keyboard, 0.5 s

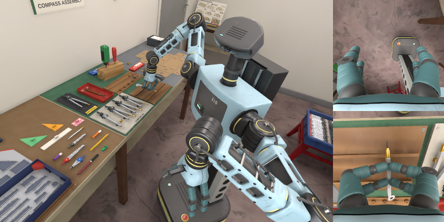R -28 701 1074, 0 100 0, -46 0 -89, 0, tips 19 -8 108, 19 8 108, -19 8 108, -19 -8 107. L 117 523 302, 0 100 0, -40 0 92, 112, tips 19 66 131, 19 -66 131, -19 -66 131, -19 66 131. Base. Camera 731, 7 62 78, 99 -11 0

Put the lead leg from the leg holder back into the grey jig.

R> a42 r5 s83 q2 index 0 1 0 ring 0 -1 1
